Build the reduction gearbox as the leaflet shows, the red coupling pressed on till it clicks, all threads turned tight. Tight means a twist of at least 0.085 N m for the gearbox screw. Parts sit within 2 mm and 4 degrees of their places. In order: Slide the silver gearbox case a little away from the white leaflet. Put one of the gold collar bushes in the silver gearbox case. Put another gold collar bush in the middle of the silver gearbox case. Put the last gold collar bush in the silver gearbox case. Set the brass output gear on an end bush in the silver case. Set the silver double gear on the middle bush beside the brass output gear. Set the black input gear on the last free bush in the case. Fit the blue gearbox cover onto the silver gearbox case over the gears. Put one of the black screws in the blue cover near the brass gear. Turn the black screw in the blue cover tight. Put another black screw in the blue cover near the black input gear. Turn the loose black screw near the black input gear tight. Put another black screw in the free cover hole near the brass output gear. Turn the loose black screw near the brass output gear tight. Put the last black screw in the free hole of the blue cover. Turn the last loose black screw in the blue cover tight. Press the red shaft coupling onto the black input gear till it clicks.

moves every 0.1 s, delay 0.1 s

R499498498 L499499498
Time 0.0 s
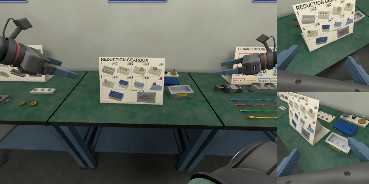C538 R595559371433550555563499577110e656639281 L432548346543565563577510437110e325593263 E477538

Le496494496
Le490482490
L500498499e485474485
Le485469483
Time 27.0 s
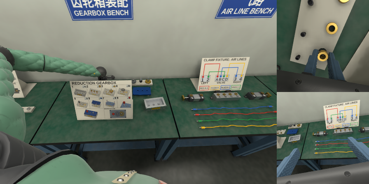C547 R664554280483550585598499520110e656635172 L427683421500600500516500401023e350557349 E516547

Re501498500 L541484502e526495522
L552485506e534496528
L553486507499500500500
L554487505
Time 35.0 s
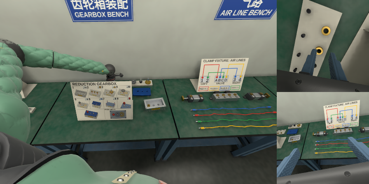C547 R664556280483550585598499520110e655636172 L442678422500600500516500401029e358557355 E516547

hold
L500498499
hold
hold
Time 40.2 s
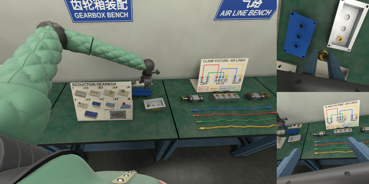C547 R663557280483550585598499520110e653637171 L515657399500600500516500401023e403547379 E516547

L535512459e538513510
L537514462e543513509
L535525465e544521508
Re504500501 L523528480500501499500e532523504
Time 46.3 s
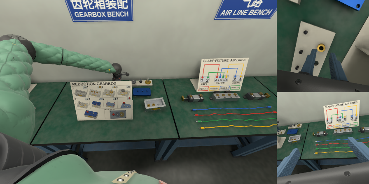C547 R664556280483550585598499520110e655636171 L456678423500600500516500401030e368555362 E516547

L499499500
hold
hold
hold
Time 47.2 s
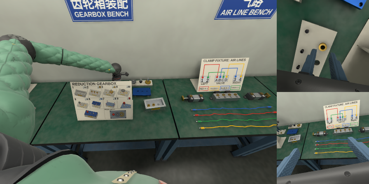C547 R664556280483550585598499520110e654636171 L456678423500600500516500401030e367555362 E516547

L499506499500500500506
L499513499
L499517499
L500516499
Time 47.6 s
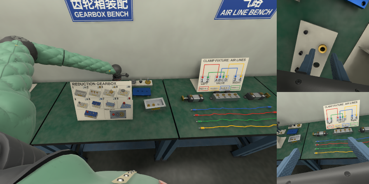C547 R664556280483550585598499520110e654636171 L456683423500600500516500401036e369558363 E516547

L499514499
L499511499
L499509499
L499508499
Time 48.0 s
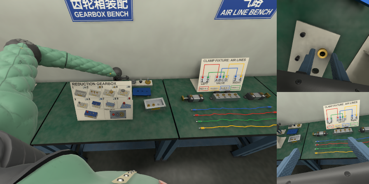C547 R664556280483550585598499520110e654636171 L456688423500600500516500401036e370561364 E516547

L499505499
hold
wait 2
L499499499500500500464
hold
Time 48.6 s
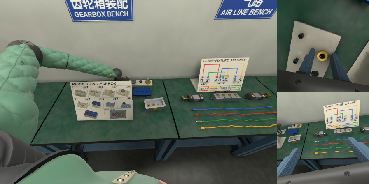C547 R664556280483550585598499520110e654636171 L456690423500600500516500401036e371561364 E516547

hold
hold
hold
hold
L499495500
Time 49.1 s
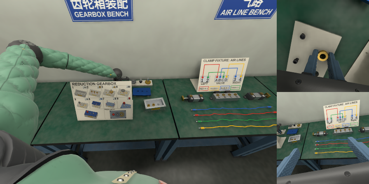C547 R664556280483550585598499520110e654636171 L456690423500600500516500401023e371561364 E516547

L499489500
L500484497
L502482492e499491500
L512483493e509492506
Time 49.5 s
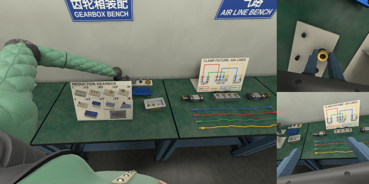C547 R664556280483550585598499520110e654636171 L457684422500600500516500401023e369559363 E516547

L528484498
L543484503
L549484506
L550483504e539498520
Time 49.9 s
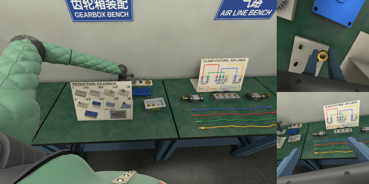C547 R664556280483550585598499520110e654636171 L472679423500600500516500401023e379557369 E516547

L552481499e540495519
L549480491e538495517
L546480484e534495514
L543481477
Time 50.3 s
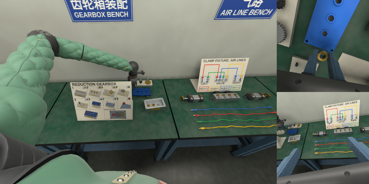C547 R663556279483550585598500520110e654636171 L492671420500600500516500401023e392554375 E516547

L542480471
L538485466
L537487461e526497509
L536492459e529499508
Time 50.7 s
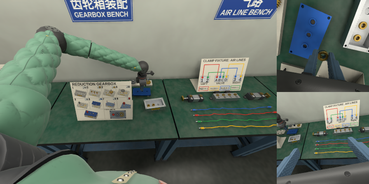C547 R663556280483550585598499520110e654636171 L508666409500600500516500401023e398552378 E516547

L535499459e532502509
L535508462e536508509
L537515466
L538521472
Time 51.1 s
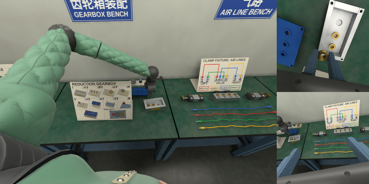C547 R663556280483550585598499520110e654636171 L523666393500600500516500401023e410551381 E516547

L539521478
L534518488
L523512503
L512505510
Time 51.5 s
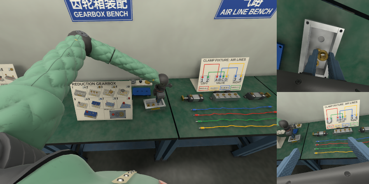C547 R663556280483550585598499520110e654636171 L538675387499600500516500401023e427559384 E516547

L504501506
hold
hold
hold
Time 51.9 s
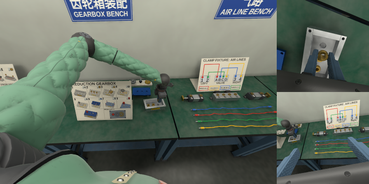C547 R663556280483550585598499520110e654636171 L540676389500600500516500401023e429560384 E516547

L500505499e508505500
L500511499e509509500
L500516499e511511500
L499517500
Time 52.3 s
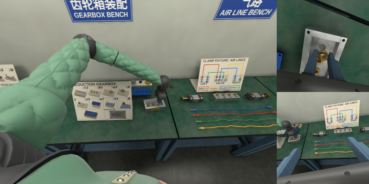C547 R663556280483550585598499520110e653636171 L540681389500600500516500401023e430562384 E516547

L499515500
L499513499
L499509499
L499507499
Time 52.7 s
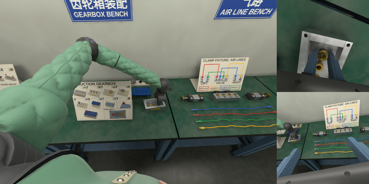C547 R663556280483550585598499520110e654636171 L540687389500600500516500401023e432566383 E516547

L499506499
L499506499
hold
L499500499
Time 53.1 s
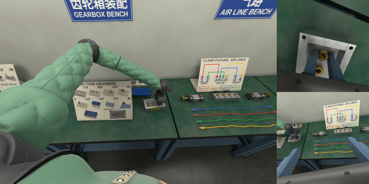C547 R663556280483550585598499520110e654636171 L540689389500600500516500401023e433568383 E516547

hold
hold
L499500499500501500510
L499500499500501500506
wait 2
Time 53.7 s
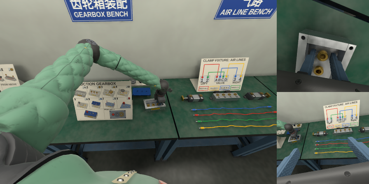C547 R663556280483550585598499520110e654636171 L540689389500600500515500401029e433568383 E516547

L499495500
L499488500
L499479500500499500500
L498473500
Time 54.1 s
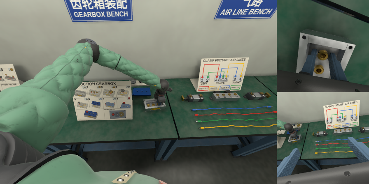C547 R663556280483550585598499520110e654636171 L540686389500600500515500401029e431566383 E516547

L497468506503492502500
L495465515507481505500e508476502
L494468522510472507500e515476502
Re503499501 L493474526512468508500e520480502
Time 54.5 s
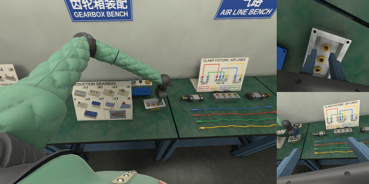C547 R663556280483550585598499520110e653636171 L539674393495600506533507406029e432556384 E516547

L492481528514466507500e522485502
L491484530516466506500
L492484531517467505500
L490488531518468504500
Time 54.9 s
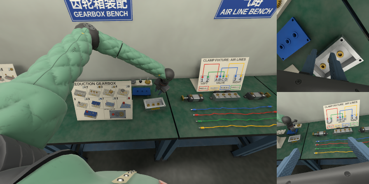C547 R663556280483550585598499520110e654636171 L537666404481597518567526430029e437550385 E516547

L491489531520468502500
L491490532522468501500
L491490532522470500500
L492492532523471499500
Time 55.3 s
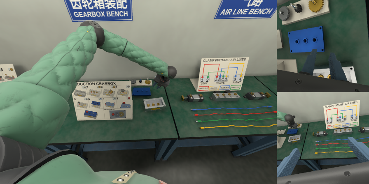C547 R663556280483550585598499520110e654636171 L533662419464588533589542484029e445549384 E516547

L491493532525472498500e525507499
L491494532526473497500e525508499
L492493532527474495500e524509499
L492495532528476495500
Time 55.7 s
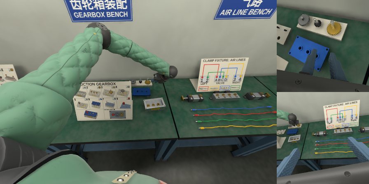C547 R663556280483550585598499520110e653636171 L530660432452575545587536534029e452551384 E516547

L492495533528477494500
L491497533527480494500
L492500532523484495500
L494502527515491496500
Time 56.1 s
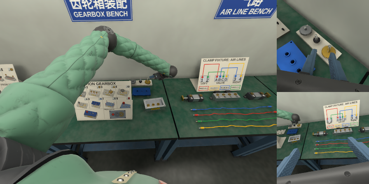C547 R663556280483550585598499520110e654636171 L527659447441560554572508569029e459556383 E516547

L495502518507496498500
hold
L498498501
hold
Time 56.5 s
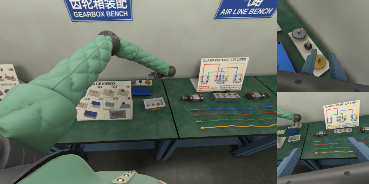C547 R662556279483550585598499520110e653636171 L525660453439557556568500574029e460558383 E516547

hold
L497505502
L494512505
L490515508
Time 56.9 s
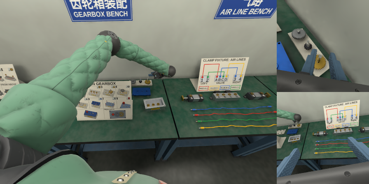C547 R663556280483550585598499520110e653636171 L525661454439556556568500573029e460560383 E516547

L488514509
L487513509
L489513508e500521497
L493516505e499529496
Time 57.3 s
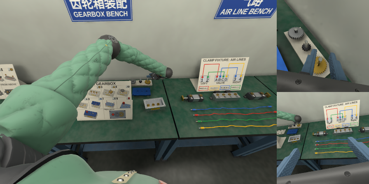C547 R662556279483550585598499520110e653636171 L520667458439556556568500574029e458565382 E516547

L496519501
L498517500
L499512499
L499511499
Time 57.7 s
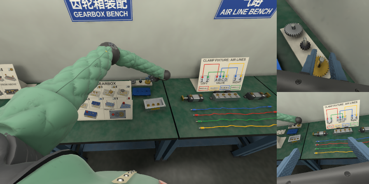C547 R663556279483550585598499520110e654636171 L520675459439557556568500574029e459572381 E516547

L499510499
hold
L498501499
hold
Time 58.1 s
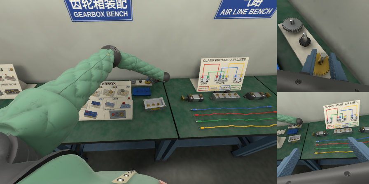C547 R662556279483550585598499520110e653636171 L520679459439556556568500573029e459575381 E516547

hold
L499498499500500500471
hold
hold
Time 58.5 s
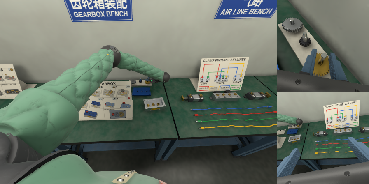C547 R663556279483550585598499520110e653636171 L519679459439556556568500573014e459575381 E516547

hold
L499497500
L499491500
L499484499
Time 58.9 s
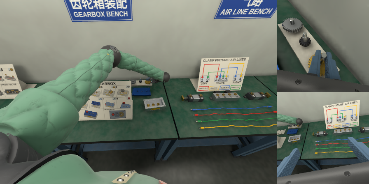C547 R663556279483550585598499520110e653636171 L519678459439557556568500573011e459574381 E516547

L499480499
L499479497
L501475490500501500500
L504472481500503500500
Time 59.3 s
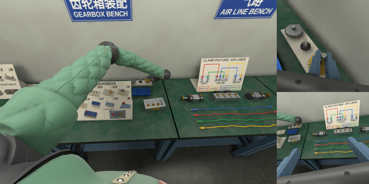C547 R662556279483550585598499520110e653636171 L520670457440557556568500573011e456568382 E516547

L507475468500507500500
L511479457500511500500
L512484451500513500500e496483502
L513487450500513500500e500484501
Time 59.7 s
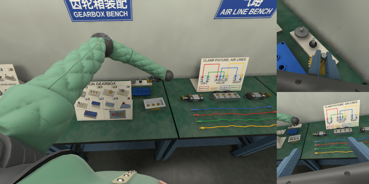C547 R663556279483550585598499520110e654636171 L525661441449557564578500562011e450558384 E516547

L513491450500513500500e501489500
Re501498501 L514494449500513500500e504493500
L514496449500513500500e506494500
Re505500501 L513499448500513500500e509498499
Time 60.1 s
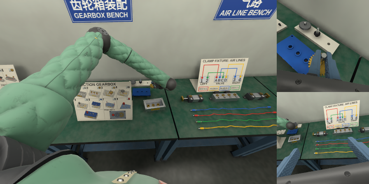C547 R663556280483550585598499520110e653636171 L530659423460557572587500549011e449554384 E516547

L514498447500513500500e513497499
L514500449500512500500
L512506451500511500500
L511508455500509500500
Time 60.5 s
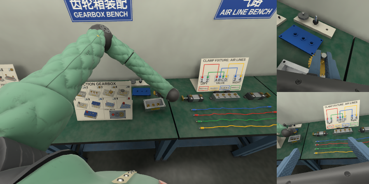C547 R663556280483550585598499520110e653636171 L536659402474557578595500532011e452552384 E516547

L507512470500505500500
L503514485e514513498
L500509495
hold
